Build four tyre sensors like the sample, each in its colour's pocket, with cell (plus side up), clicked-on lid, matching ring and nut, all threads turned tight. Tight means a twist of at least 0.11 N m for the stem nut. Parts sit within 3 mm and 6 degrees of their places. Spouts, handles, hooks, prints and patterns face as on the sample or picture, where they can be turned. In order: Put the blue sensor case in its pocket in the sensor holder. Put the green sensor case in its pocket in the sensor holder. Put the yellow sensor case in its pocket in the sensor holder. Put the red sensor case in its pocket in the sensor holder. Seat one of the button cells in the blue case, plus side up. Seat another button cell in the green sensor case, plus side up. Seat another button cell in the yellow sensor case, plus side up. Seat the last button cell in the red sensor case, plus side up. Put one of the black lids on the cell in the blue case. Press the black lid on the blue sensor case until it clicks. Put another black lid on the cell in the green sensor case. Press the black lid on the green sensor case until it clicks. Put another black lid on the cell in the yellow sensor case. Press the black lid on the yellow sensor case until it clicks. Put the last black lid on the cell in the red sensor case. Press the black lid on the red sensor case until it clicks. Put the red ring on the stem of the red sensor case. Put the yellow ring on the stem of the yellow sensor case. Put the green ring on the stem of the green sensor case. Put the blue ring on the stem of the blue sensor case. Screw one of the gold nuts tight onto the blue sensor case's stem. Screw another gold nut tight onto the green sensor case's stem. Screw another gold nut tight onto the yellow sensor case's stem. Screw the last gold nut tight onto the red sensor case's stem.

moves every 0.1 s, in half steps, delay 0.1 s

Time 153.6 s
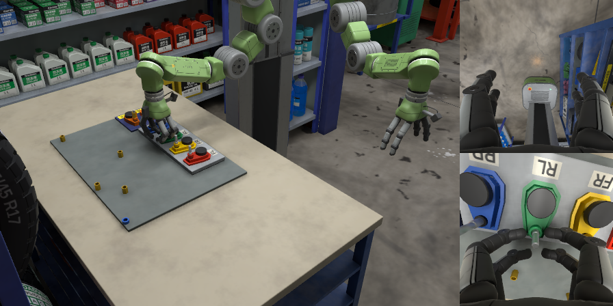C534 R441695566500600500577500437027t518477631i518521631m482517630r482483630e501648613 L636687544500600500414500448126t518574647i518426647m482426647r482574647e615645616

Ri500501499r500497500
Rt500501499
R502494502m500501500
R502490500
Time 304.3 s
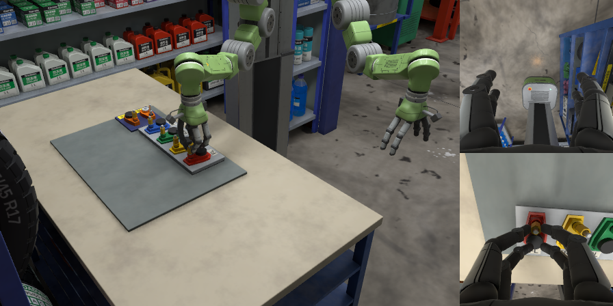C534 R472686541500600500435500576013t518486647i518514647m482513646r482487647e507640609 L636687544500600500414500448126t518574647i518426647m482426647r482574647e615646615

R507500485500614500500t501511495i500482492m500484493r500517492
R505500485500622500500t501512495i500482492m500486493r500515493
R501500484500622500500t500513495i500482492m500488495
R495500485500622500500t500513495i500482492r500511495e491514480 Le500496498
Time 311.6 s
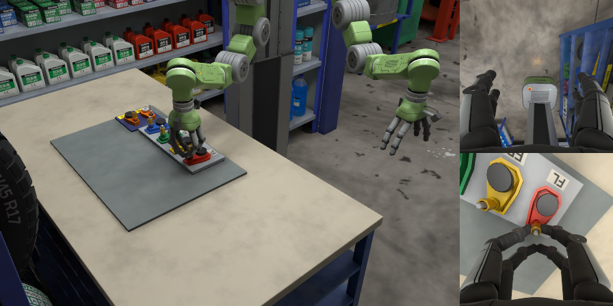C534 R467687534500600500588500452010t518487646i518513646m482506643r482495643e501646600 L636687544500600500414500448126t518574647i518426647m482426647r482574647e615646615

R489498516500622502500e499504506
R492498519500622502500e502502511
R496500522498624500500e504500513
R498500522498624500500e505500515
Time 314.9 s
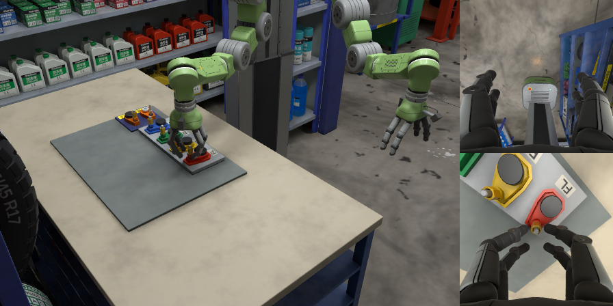C534 R469687534500600500600500493025t518480646i518520646m482520646r482480647e503637602 L636687544500600500414500448126t518574647i518426647m482426647r482574647e615646616

R519498508500374500500e507502507
R516498513500376500500e508504510
R513498517500376500500e508506512
R510498520500374500500e508508514
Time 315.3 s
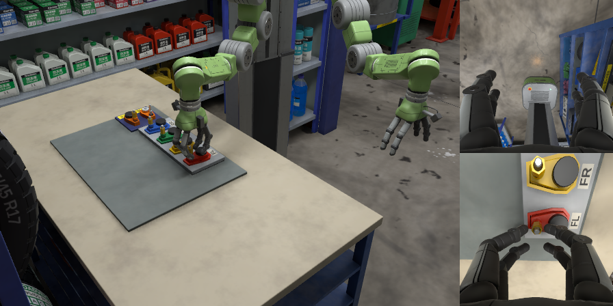C534 R472687535500600500567500574025t518480646i518520646m482520646r482480647e505638604 L636687544500600500414500448126t518574647i518426647m482426647r482574647e615646616

R509498520500374500500e506508513
R504498521500374500500e506504513
R498498522500374500500e504502511
R494498521500378500500t500502500i500498500m500498500r500503500e502502509
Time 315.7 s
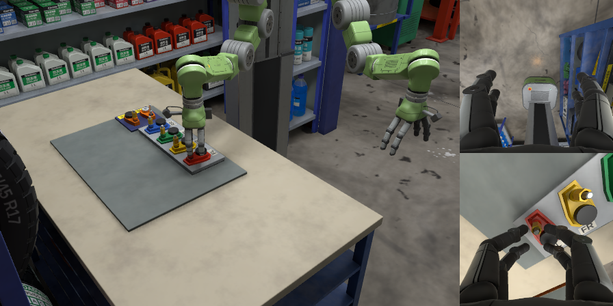C534 R474687539500600500484500599025t518480646i518520646m482520646r482480647e506639607 L636687544500600500414500448126t518574647i518426647m482426647r482574647e615646615

R493500517500400500500t500504500i500496500m500495500r500505500e501508504 Le500498498
R494498511500426500500i500496500e500504500
R497498506500460500500t500504500i500496500m500495500r500505500e498500498
R499498504500490500500t500504500i500496500m500496500r500504500
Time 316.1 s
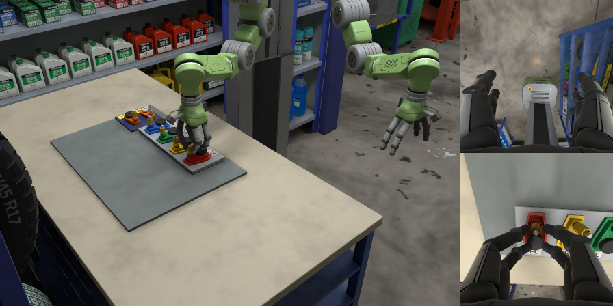C534 R472687541500600500428500569018t518483646i518517646m482516647r482484647e507640609 L636687544500600500414500448126t518574647i518426647m482426647r482574647e615646615

R504498499500530500500t500504500i500496500
R507498495500564500500t500503499i500494498m500494498r500506498
R508500489500594500500t500508497i500487495m500488495r500512495
R506500487500612500500t500512494i500480491m500482491r500518491
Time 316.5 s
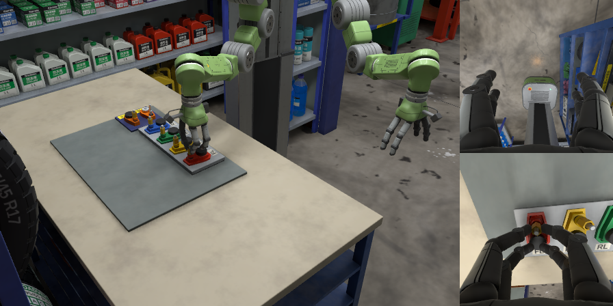C534 R473687541500600500450500586012t518486646i518514646m482511646r482489646e506641608 L636687544500600500414500448126t518574647i518426647m482426647r482574647e615646615

R505500485500620500500m500486493
R501500484500622500500t500513494m500487494r500513494
R495500485500622500500i500481492
R490500486500624500500e491508480
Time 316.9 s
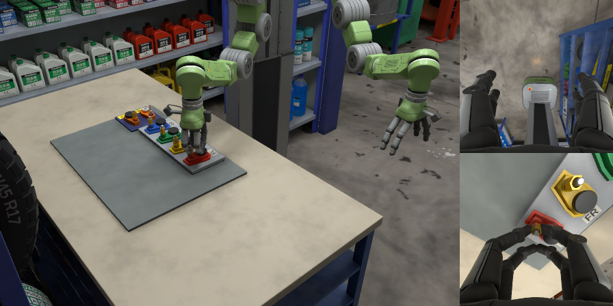C534 R473687537500600500532500595010t518487646i518513646m482506643r482495643e505646604 L636687544500600500414500448126t518574647i518426647m482426647r482574647e615646615

R488500488500624500500e491500484
R487500492498622500500e492498486
R485500495498622500500e492502488
R482500499500622500500e492502490
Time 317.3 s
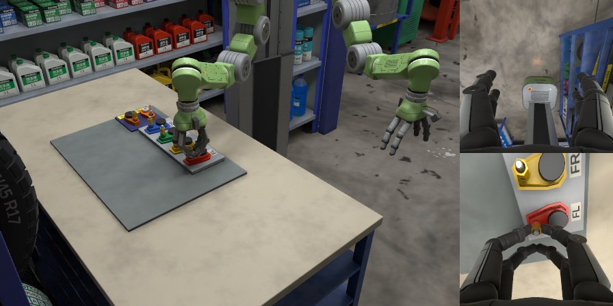C534 R471687534500600500593500536010t518487646i518513646m482506643r482495644e503646601 L636687544500600500414500448126t518574647i518426647m482426647r482574647e615646616

R481500503500622500500e491502492
R482500507500622500500e494502497
R484500509500622500500e496500501
R485500514500622500500e497504504
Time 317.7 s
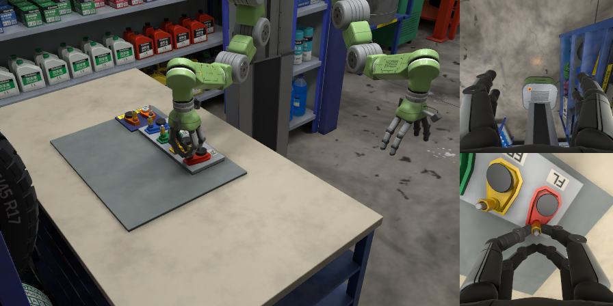C534 R467687534500600500588500452010t518487646i518513646m482506644r482495644e501647600 L636687544500600500414500448126t518574647i518426647m482426647r482574647e615646615

R489500516500622502500e499504508
R492500519500622502500e502502511
R494500519500622500500e504498513
R498500522498622500500e505500515
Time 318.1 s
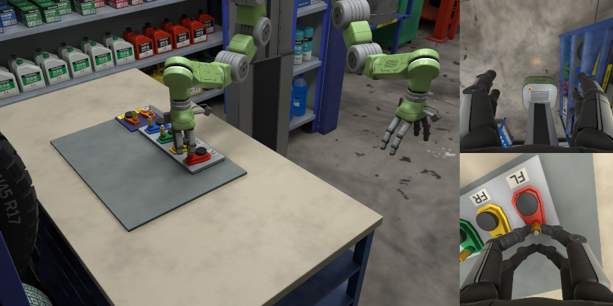C534 R465687537500600500520500402010t518487646i518513646m482506644r482495644e501647601 L636687544500600500414500448126t518574647i518426647m482426647r482574647e615646615

R502500521500622500500e507502516
R509500520500624500500e509504516
R511500518500622500500e510504514
R513500517500620502500
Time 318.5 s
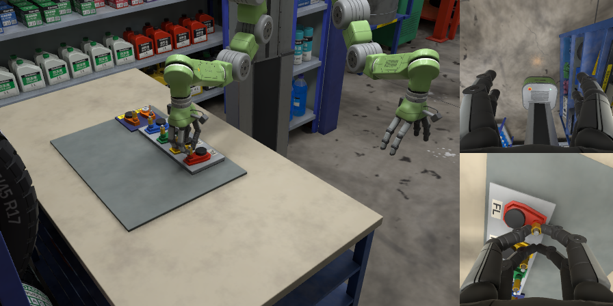C534 R466687541500600500437500422010t518487646i518513646m482506644r482495644e503647604 L636687544500600500414500448126t518574647i518426647m482426647r482574647e615646616

R514500511500606500500
R513500506500586500500
R507500505500552500500
hold
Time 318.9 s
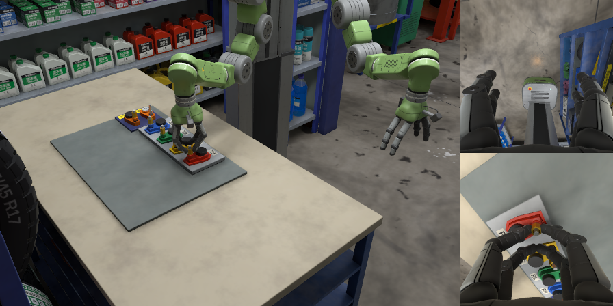C534 R468687543500600500402500480010t518487646i518513646m482506644r482495644e504650606 L636687544500600500414500448126t518574647i518426647m482426647r482574647e615646616

hold
hold
Rt500506497i500490496m500494497r500506497
R500498502500496500500t500499500i500499500m500499500r500501500
R498498502500476500500i500501500m500501500r500499500
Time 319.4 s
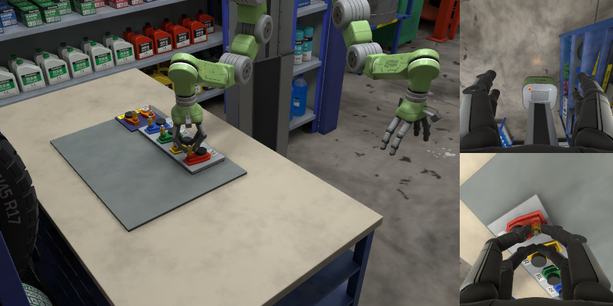C534 R468687543500600500401500483011t518487646i518513646m482506644r482494644e504650606 L636687544500600500414500448126t518574647i518426647m482426647r482574647e615646616

R494496501500452500500t500499500i500502500m500501500r500499500
R490496498500422500500t500499500i500502500m500502500r500498500
R487498494500398500500t500498500i500502500m500503500r500497500
R488498490500386500500t500494500i500505500m500509501r500491501e494472491 Le500498500
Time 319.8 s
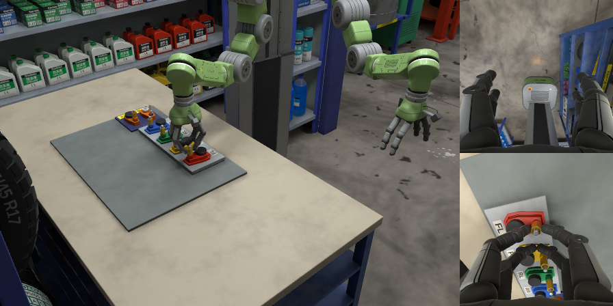C534 R466687542500600500422500437016t518484646i518516646m482509644r482492644e503648605 L636687544500600500414500448126t518574647i518426647m482426647r482574647e615646616

R490498488500384500500t500493500m500510502r500490502e496472491
R492496486500384502500t500496500m500509502r500491502e496474491 Le500496500
R497498485498384502500t500500501r500494501e496480489
R501498486498384500500m500503501e498478489 Le500500500
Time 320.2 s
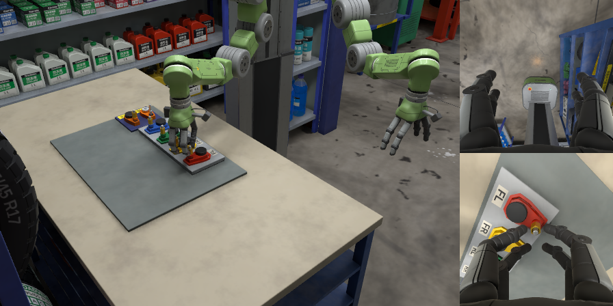C534 R464687539500600500484500401026t518478646i518520646m482518646r482482646e502643604 L636687544500600500414500448126t518574647i518426647m482426647r482574647e615645616

R505496485500384500500
R508498487500384500500
R510498488500386500500m500501500
R514498492500386500500
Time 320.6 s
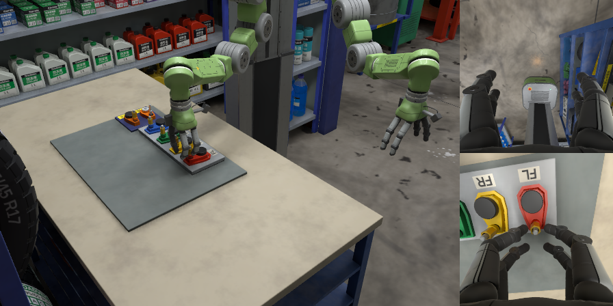C534 R465687535500600500562500422025t518480647i518520646m482520647r482480646e502639602 L636687544500600500414500448126t518574647i518426647m482426647r482574647e615645616

R515498495498384500500
R517498497498384500500e506502501
R518498499500384500500e506508501
R520498504500384502500e508506503
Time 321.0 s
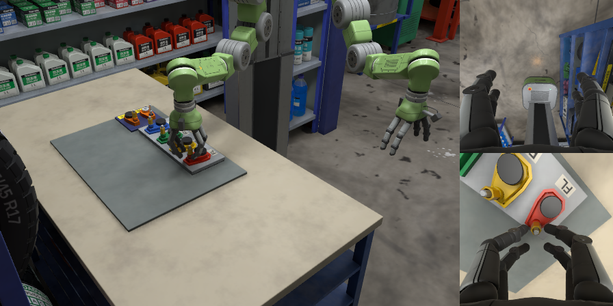C534 R469687534500600500600500492025t518480647i518520646m482520647r482480646e503637602 L636687544500600500414500448126t518574647i518426647m482426647r482574647e615646616

R517496507500384500500e509502508
R516498513500384500500e508506510
R514498515500384500500e508506512
R511498516500384500500e508504514
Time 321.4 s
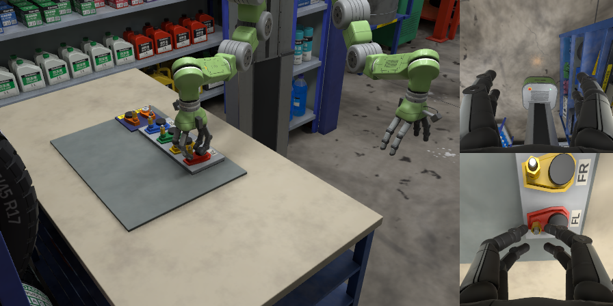C534 R472687535500600500573500569025t518480647i518520646m482520647r482480646e504638603 L636687544500600500414500448126t518574647i518426647m482426647r482574647e615646616

R509498518500386500500e506504511
R505498519500384500500e506506513
R500498520500384500500e504508511
R498498520500384500500e504506511
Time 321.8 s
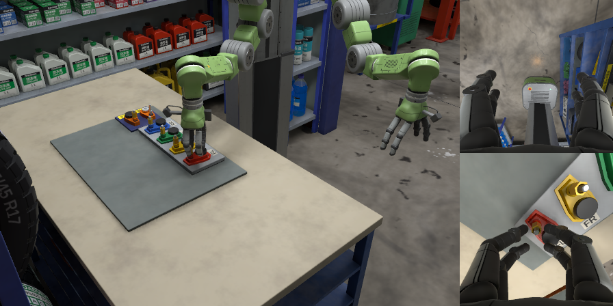C534 R473687539500600500489500599025t518480647i518520646m482520647r482480646e506639607 L636687544500600500414500448126t518574647i518426647m482426647r482574647e615646615

R494498519500388500500t500504499i500498500m500497500r500502500e502504509
R493500515500406500500t500506499i500496500m500495500r500504500e501500506
R494500511500432500500t500505500i500496500e500498502
R497498508500462500500t500504500i500496500m500495500r500504500
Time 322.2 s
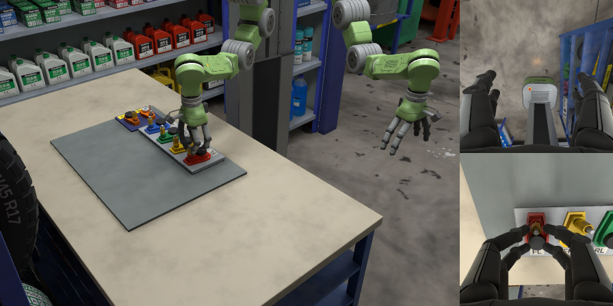C534 R472687541500600500433500574018t518484646i518518646m482517647r482482646e507640609 L636687544500600500414500448126t518574647i518426647m482426647r482574647e615646615

R499498504500492500500t500503500i500496500m500495500r500504500
R504498499500530500500i500496500r500504500
R507498495500566500500t500502499i500497499m500497499r500502499
R508500489500596500500t500507497i500489496m500491496r500509497
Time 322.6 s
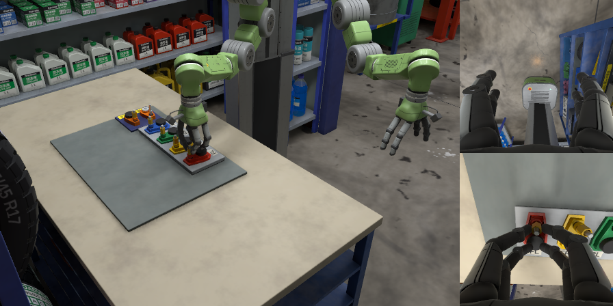C534 R472687541500600500436500577013t518486647i518515647m482512647r482486646e507640609 L636687544500600500414500448126t518574647i518426647m482426647r482574647e615646615

R507500485500616500500t501512494i500483492m500484492r500515493
R505500483500624500500t501513494i500482491m500485492r500515493
R499500484500624500500t500514495i500481492m500489495r500511495
R495500485500624500500t500513495
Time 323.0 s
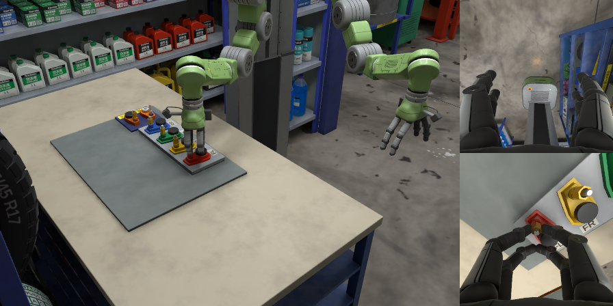C534 R473687538500600500513500599010t519488646i518514646m482505643r482493643e505644606 L636687544500600500414500448126t518574647i518426647m482426647r482574647e615646615

R492500486500624500500e491512480
R490500490498626500500e491506482 Le500496498
R485500491500626500500e490502486
R483500495500624500500e490500488
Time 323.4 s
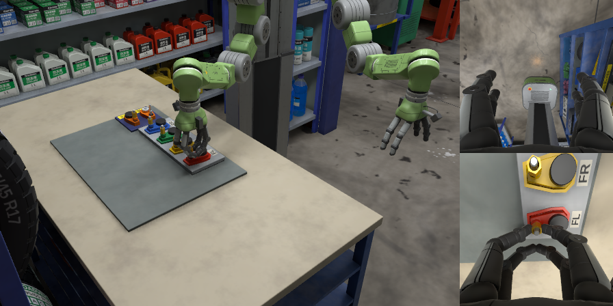C534 R471687534500600500585500553010t518488646i518514646m482505643r482493643e504647601 L636687544500600500414500448126t518574647i518426647m482426647r482574647e615646615

R482500499500624500500e492500490
R483500505500624500500e493504495
R482500509500626500500e494504499
R484500511498626500500e495500503
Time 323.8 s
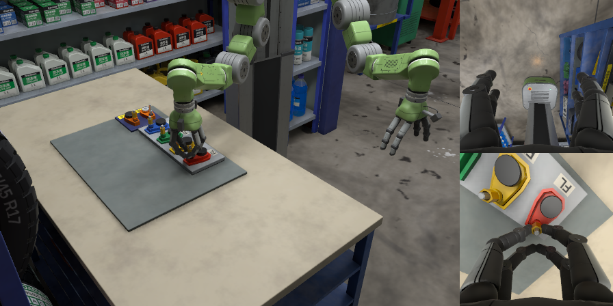C534 R467687534500600500595500467010t518488646i518514646m482505643r482493643e502647599 L636687544500600500414500448126t518574647i518426647m482426647r482574647e615646615

R487500516498626502500e499502506
R490500519500624500500e501504508
R492500519500624500500e502504509
R496500520500626500500e504500513
